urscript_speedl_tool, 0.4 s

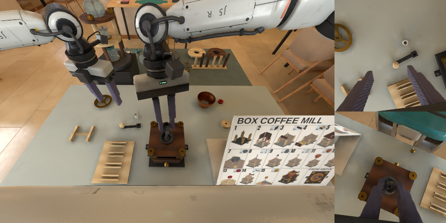R -2 331 182, 9 94 -33, -97 0 -26, 25. L -233 359 316, 0 100 0, 97 0 -25, 72. Base. Head 0 54. Camera 538, 0 81 58, 100 0 0

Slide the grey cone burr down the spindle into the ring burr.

speedl(in_tool([-0.005, 0.000, 0.017, 0.00, 0.00, 0.00]), a=5) # right
rq_move(255) # right
speedl(in_tool([0.000, 0.000, 0.000, 0.00, 0.00, 0.00]), a=5) # left
rq_move(111) # left
set_base([0.000, 0.000, 0.000])
set_head([0.00, 0.00])
